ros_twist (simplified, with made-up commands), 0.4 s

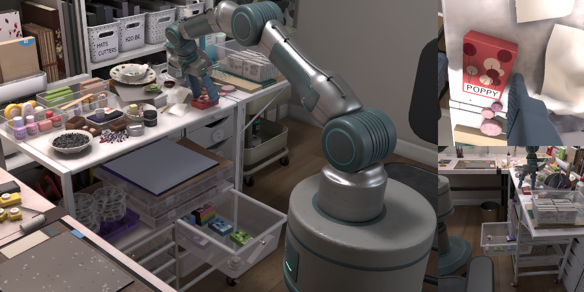R 387 -664 517, -22 -24 -95, 71 -71 2, 72. Camera 394 1039 1185, -4 -89 -45, -100 4 2

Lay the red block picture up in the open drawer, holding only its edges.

twist: {linear: {x: -0.012, y: 0.002, z: -0.022}, angular: {x: 0.00, y: 0.00, z: 0.00}}
gripper: {position: 0.072}
